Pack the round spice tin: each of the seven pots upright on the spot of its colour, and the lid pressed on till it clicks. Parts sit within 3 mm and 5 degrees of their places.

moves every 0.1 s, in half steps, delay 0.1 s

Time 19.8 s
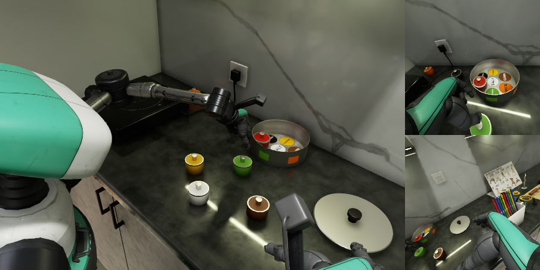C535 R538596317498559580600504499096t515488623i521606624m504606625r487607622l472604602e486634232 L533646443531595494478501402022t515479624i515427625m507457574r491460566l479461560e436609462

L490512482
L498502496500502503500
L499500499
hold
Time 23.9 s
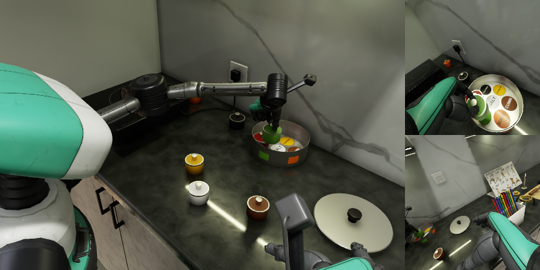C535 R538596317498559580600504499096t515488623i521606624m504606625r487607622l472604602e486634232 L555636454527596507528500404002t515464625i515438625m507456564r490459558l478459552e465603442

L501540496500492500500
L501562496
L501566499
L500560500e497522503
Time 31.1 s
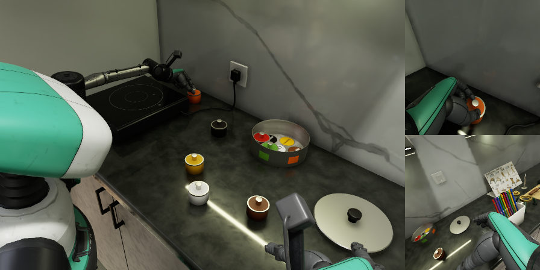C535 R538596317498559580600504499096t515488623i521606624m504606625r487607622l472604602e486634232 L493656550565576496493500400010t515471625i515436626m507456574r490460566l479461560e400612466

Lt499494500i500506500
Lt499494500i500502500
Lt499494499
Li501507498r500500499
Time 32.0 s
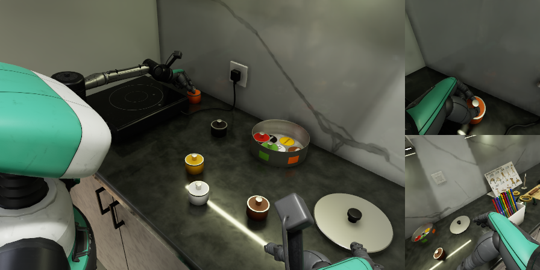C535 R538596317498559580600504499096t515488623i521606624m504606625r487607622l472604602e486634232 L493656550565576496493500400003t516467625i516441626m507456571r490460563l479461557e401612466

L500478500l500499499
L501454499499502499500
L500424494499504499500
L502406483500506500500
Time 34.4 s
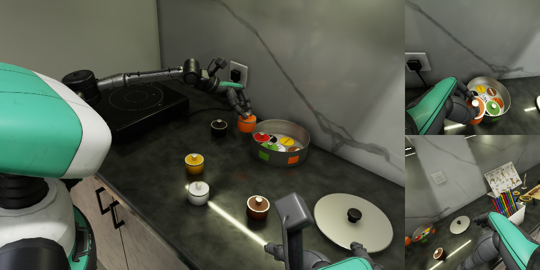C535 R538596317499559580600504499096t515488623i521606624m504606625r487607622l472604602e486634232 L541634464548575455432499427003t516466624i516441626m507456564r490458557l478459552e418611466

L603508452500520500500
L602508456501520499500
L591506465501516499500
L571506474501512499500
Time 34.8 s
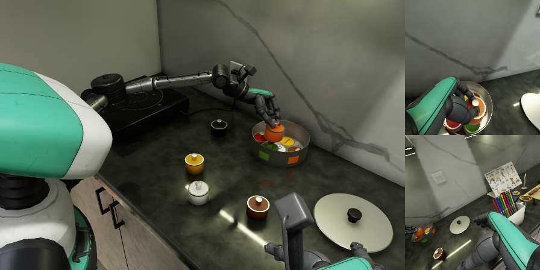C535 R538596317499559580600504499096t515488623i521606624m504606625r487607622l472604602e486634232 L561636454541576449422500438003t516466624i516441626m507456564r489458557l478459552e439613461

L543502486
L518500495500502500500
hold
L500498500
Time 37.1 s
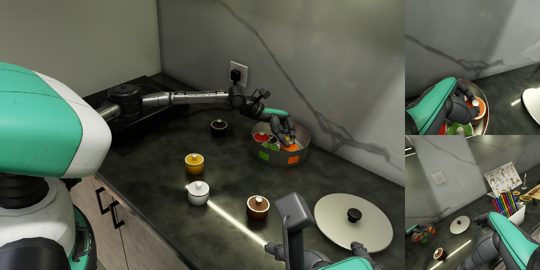C535 R538596317498559580600504499096t515488623i521606624m504606625r487607622l472604602e486633232 L569652451540575448419503442003t516466624i516441626m507456564r489458557l478459552e443618458

L500510500
hold
hold
hold
Lt500496500i501504499
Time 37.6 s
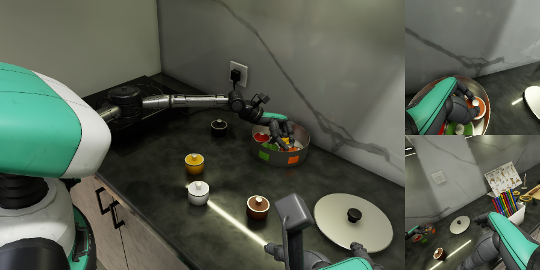C535 R538596317498559580600504499096t515488623i521606624m504606625r487607622l472604602e486634232 L569654451540575448419503442003t516466624i516441626m507456564r489458557l478459552e443620458

L500498500t500501500i500501500
Li500499500
Lt500502500i500498500
Lt500502500i500497500
L499498499t500503500i499497500
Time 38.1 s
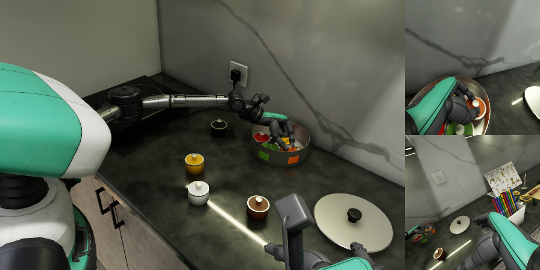C535 R538596317498559580600504499096t515488623i521606624m504606625r487607622l472604602e486634232 L569654451540575448419503442005t516468624i516440626m507456564r489458557l478459552e443620458

Lt499508500i499493500m500501503r500501502l500500502
Lt499506500i499494499m500501505r500501504l500500503
Lt499502500i500496499m500500504l500501503
Lt499500500m500500502l501503504
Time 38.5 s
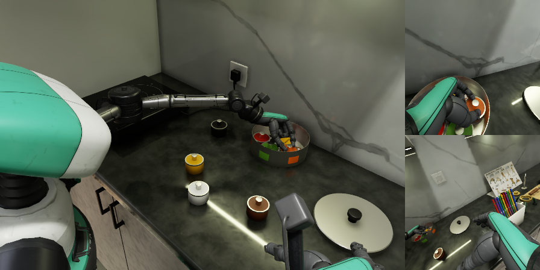C535 R538596317499559580600504499096t515488623i521606624m504606625r487607622l472604602e486634232 L569654451540575448419503442014t516474624i515433625m507457568r490459560l478459554e443620458

Lm499500502r500500502l501502504
L500488500t499506500i500495500l501501503
L500468500t499507500m500500502r500500502
L490444493500502500500t500505500m500500502r500500502l501500501
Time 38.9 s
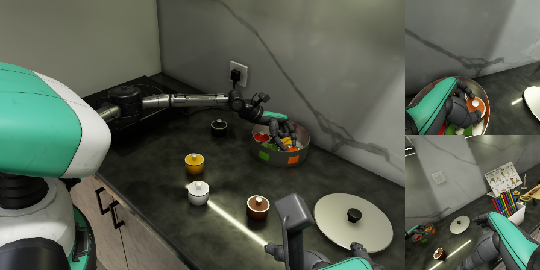C535 R538596317498559580600504499096t515488623i521606624m504606625r487607622l472604602e486634232 L569653451540575448419503442019t515477624i515430625m506457570r490459563l478461558e443620458

L471428484500506500500t500501500m500500502r500500502
L445436471500510500500m500500502r500500502
L422462457500512500500m500500502
L408490449500514503500r500501501
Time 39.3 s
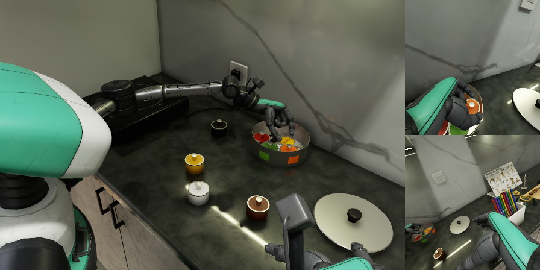C535 R538596317498559580600504499096t515488623i521606624m504606625r487607622l472604602e486634232 L559640446538575446416503446023t515480624i515427625m506457573r490459565l479461559e435616462

L402500446500514503500e414488524
L401500445499514501500
L402502444499514501500
L402504444497516503500
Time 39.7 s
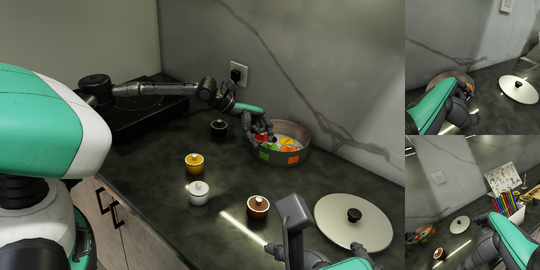C535 R538596317498559580600504499096t515488623i521606624m504606625r487607622l472604602e486634232 L542640437533576444412503452023t515480624i515427625m506457574r490460566l479461559e421614466

L404506445497516503500
L404510445499516501500
L404514445499516501500
L404518445499514501500
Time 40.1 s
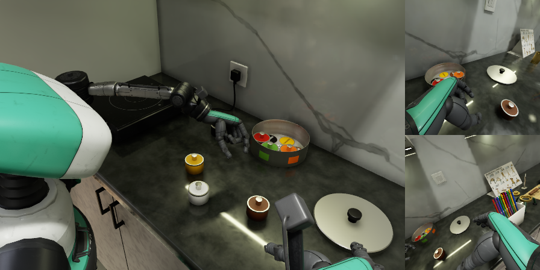C535 R538596317498559580600504499096t515488623i521606624m504606625r487607622l472604602e486634232 L519642424526576440407502462023t515480624i515427625m506457574r490460566l479461559e401611466

L405524446499514504500
L414528452500514503500
L428530460499512501500
L450524472499510501500
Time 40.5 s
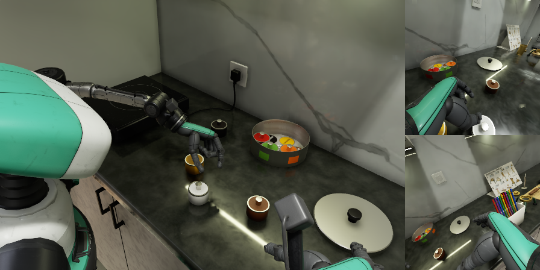C535 R538596317498559580600504499096t515488623i521606624m504606625r487607622l472604602e486634232 L502647415520576438405501470023t515480624i515427625m506457574r490460566l479461559e386607462

L474514484
L491506495
hold
hold
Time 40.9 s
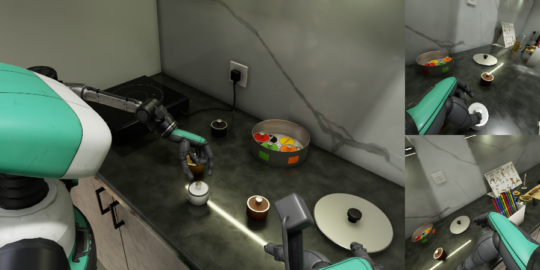C535 R538596317498559580600504499096t515488623i521606624m504606625r487607622l472604602e486634232 L498649413518576437404500473023t515480624i515427625m506457574r490460566l479461559e384606461

hold
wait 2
L493518490t500495500i500504500
L487534482
L488536481t500495500i500504500
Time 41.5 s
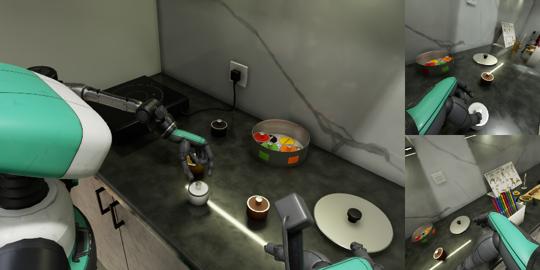C535 R538596317499559580600504499096t515488623i521606624m504606625r487607622l472604602e486634232 L497651412518576437404500473019t515477624i515429625m506457574r490460566l479461559e383606461

L495524487t500495500i500504500
L500512494t500496500i500504500
Lt500496500i500504500
Lt499496500i500505500
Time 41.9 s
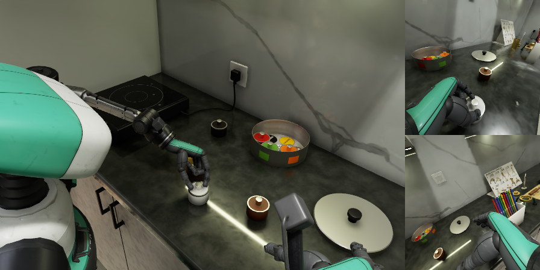C535 R538596317499559580600504499096t515488623i521606624m504606625r487607622l472604602e486634232 L496655409518576437404500473012t516472625i515434625m506457574r490460566l479461559e384606461

Lt499495500i500505500
Lt499495500i500505500
Lt499495500i500501500
Lt499495500
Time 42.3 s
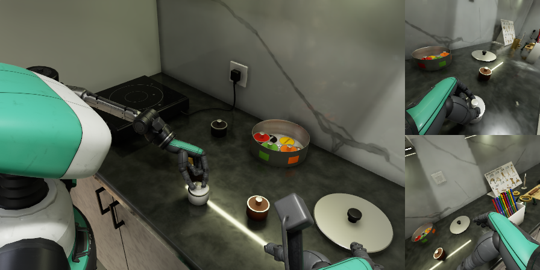C535 R538596317499559580600504499096t515488623i521606624m504606625r487607622l472604602e486634232 L496655409518576437404500473005t516467625i515438626m506457574r490460566l479461559e384606461

Lt499494500i500499500
Lt499497499i501505499
L500488500t499494497i501510497m500500498r500499498l500499498
L501466501t499494497m500500497r500500497l501500497
L514444511500498500500t500494498i501507498m500500497r500500497l501500497
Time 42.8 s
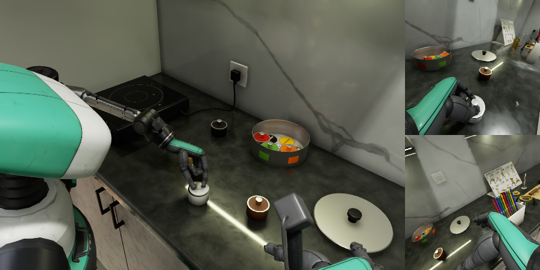C535 R538596317498559580600504499096t515488623i521606624m504606625r487607622l472604602e486634232 L496654410518576437404500473002t515465625i515439625m506457573r490460565l479461558e383606461

L536430529499492499500t501494499i501505499m500500497r500500497l500500498
L558434549499490499500m500500497
L575446563500488500500r500499498l500499499
L584462571500488500500t501494498i501507498m500499498
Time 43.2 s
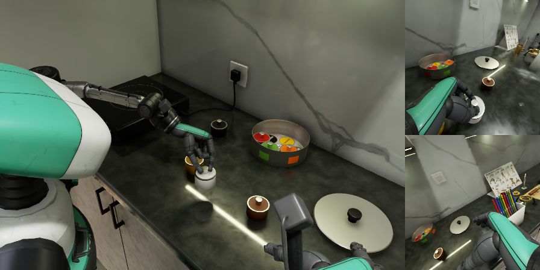C535 R538595316499559580600504499096t515488623i521606624m504606625r487607622l472604602e486634232 L503642415521575438405500469002t515465625i516439626m506457569r490460562l479461556e387607462

L588470572500486500500t501493498m500499498r500499498l500499499
L587480574500486500500t501492498i501508498m500500498l500499498e571512515
L587486574501486499500m500500498r500499498
L590492577501486499500m500500498r500499498
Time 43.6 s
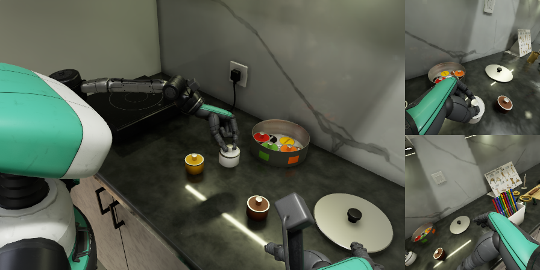C535 R538596317499559580600504499096t515488623i521606624m504606625r487607622l472604602e486633232 L523636431526575440408499460002t515465625i516439626m507456567r490459559l478459554e405611466

L590500577501486499500
L590502577501486499500m500500499l500500499
L590502577501484499500
L589504575501484499500
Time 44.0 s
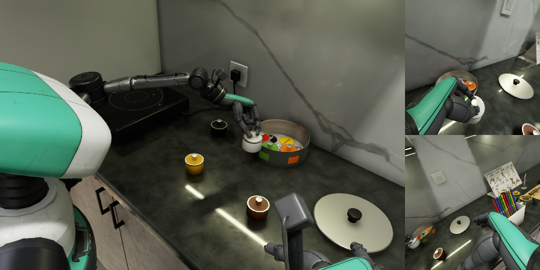C535 R538596317499559580600504499096t515488623i521606624m504606625r487607622l472604602e486634232 L539635444531575442412500453002t515465625i516439626m507456565r490458558l478459553e417613466

L589504575501486499500
L583506570501486499500e586496476
L573506560501488499500e577494474
L551504545503490500500t502492498
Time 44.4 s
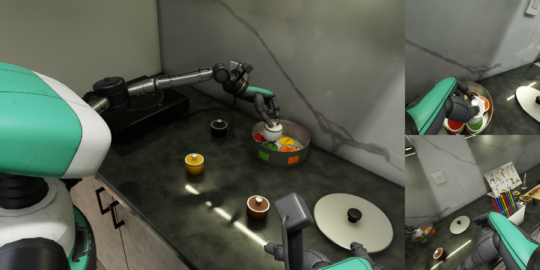C535 R538596317499559580600504499096t515488623i521606624m504606625r487607622l472604602e486634232 L559637460536575445417499444002t515465625i516439626m507456565r490458558l478459552e439614461

L526502525
L509500511
L501500501501498499500
hold
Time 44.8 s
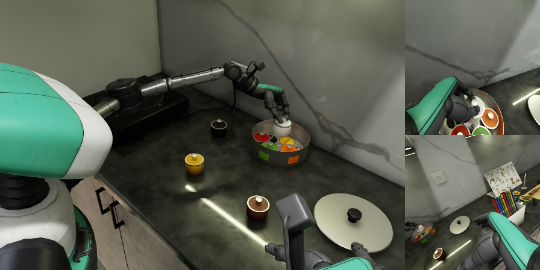C535 R538596317499559580600504499096t515488623i521606624m504606625r487607622l472604602e486634232 L565637465538576447419500442002t516465625i516439626m507456565r490458558l478459552e443614459

hold
hold
hold
L499518501
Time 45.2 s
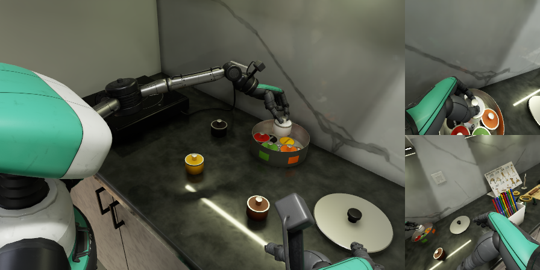C535 R538596317498559580600504499096t515488623i521606624m504606625r487607622l472604602e486634232 L565637465538576447419500441002t516465625i516439626m507456565r490458558l478459552e443614459

L497540500
L499560501
L500566500
L500560500
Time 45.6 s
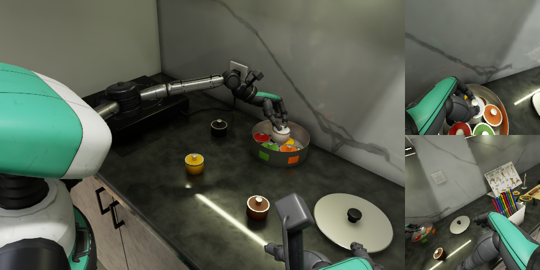C535 R538596317498559580600504499096t515488623i521606624m504606625r487607622l472604602e486634232 L565648465538576447419500441002t516465625i516439626m507456565r490458558l478459552e442618459

L499546499
L500524500
hold
hold
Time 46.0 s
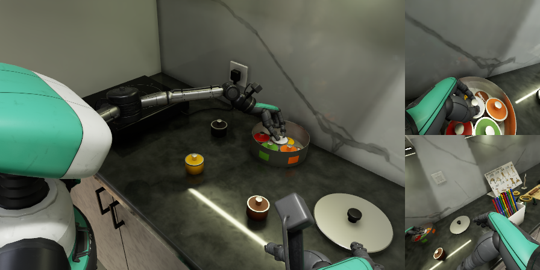C535 R538596317498559580600504499096t515488623i521606624m504606625r487607622l472604602e486634232 L565654465538575447419500441002t516465625i516439626m507456565r490458558l478459552e442621459

hold
Lt501496499i501504499
Lt500501500i500501500
Li500499500
Lt500501500i500498500
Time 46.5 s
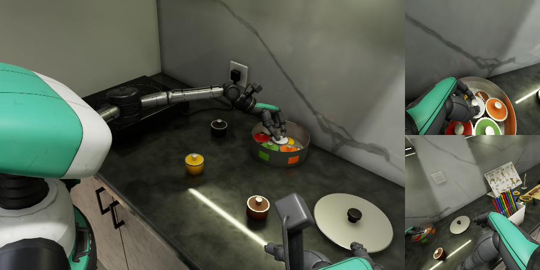C535 R538596317498559580600504499096t515488623i521606624m504606625r487607622l472604602e486634232 L565654465538575447419500441004t516466625i516438626m507456565r490458558l478459552e442621459

Lt500502500i500498500
Lt500503500i499497500
L497498500t499508500i499494500m500501503r500501502l501501502
Lt499506499i499496499m500502504r500502504l501501504
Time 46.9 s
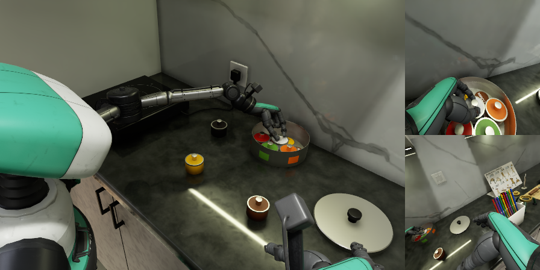C535 R538596317498559580600504499096t515488623i521606624m504606625r487607622l472604602e486634232 L565654465538575447419500441010t516470625i515434626m507456566r490458558l478460553e442621459

Lm500502504r500503504l500501503
Lm500501504r500502503
Lm500500502r500500502l500500502
L501488499t500506500i500495500m500500502r500500502
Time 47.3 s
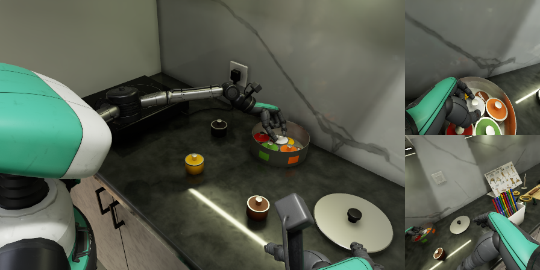C535 R538596317498559580600504499096t515488623i521606624m504606625r487607622l472604602e486634232 L564654465538575447419500441014t515474624i515432625m507458570r490461562l478461556e442620459

L501466499m500500502r500500502
L494448483r500500502l501500502
L479444455500496500500m500498503
L467454427500494500500r500499501e451472523
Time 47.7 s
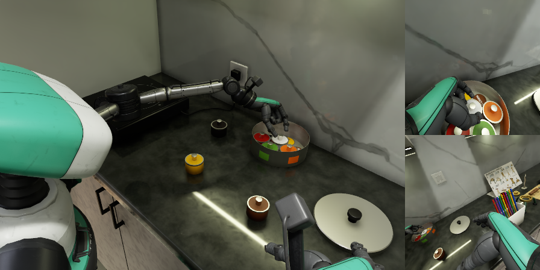C535 R538596317498559580600504499096t515488623i521606624m504606625r487607622l472604602e486634232 L563646461539576447420500441022t515479624i515427625m507458573r490461565l479461559e439618460

L459472406500492500500r500499501l500500501
L454488397500494500500
L454496394499494501500
L456498392499494501500
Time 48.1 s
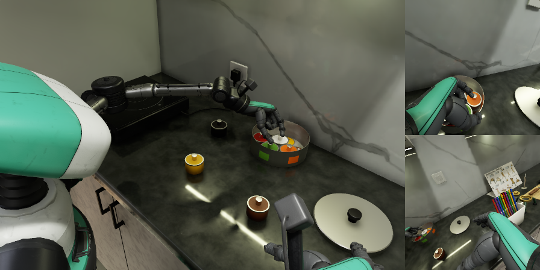C535 R538596317498559580600504499096t515488623i521606624m504606625r487607622l472604602e486634232 L554642442542576450423501436023t515480624i515427625m507456575r490460566l479461560e430614464

L456500392499494501500
L453504392499494501500
L454508394499494501500
L454516394500494500500e508502497
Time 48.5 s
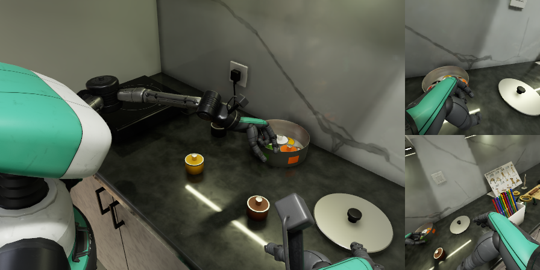C535 R538596317498559580600504499096t515488623i521606624m504606625r487607622l472604602e486634232 L545642421544576452426500432023t515480624i515427625m507456575r490460566l479461560e427615464

L456522395500494500500
L459524404499494501500
L466526419499494501500
L477520443
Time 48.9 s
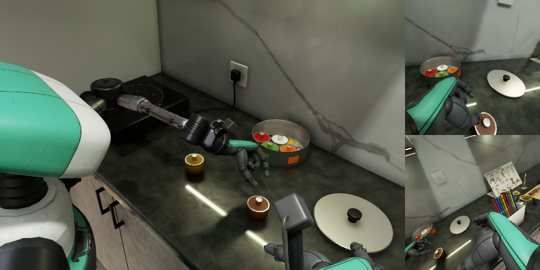C535 R538596317498559580600504499096t515488623i521606624m504606625r487607622l472604602e486634232 L536647402547575454430501429023t515480624i515427625m507456575r490460566l479461560e431617463

L489512471
L495504490
hold
hold
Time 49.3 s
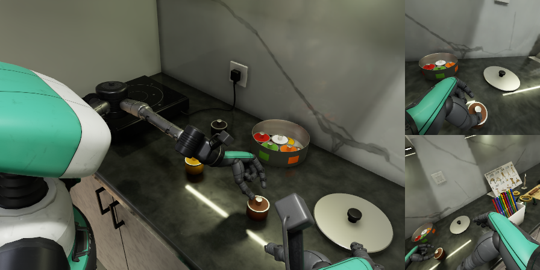C535 R538596317498559580600504499096t515488623i521606624m504606625r487607622l472604602e486634232 L535648398547575454430500429023t515480624i515427625m507456575r490460566l479461560e433618462

hold
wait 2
L500518492t500495500i500504500
L501534484
L502536483i500504500
